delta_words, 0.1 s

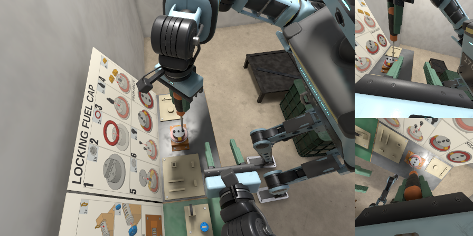R -21 444 319, 0 100 0, -73 0 68, 29. L 76 478 203, -10 25 96, 99 -1 10, 54. Base. Camera 649, -6 85 52, 100 7 0

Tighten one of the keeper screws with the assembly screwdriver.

R left 1 away 1 ccw 19 close 29 L right 0 tipaway 0 B500500500
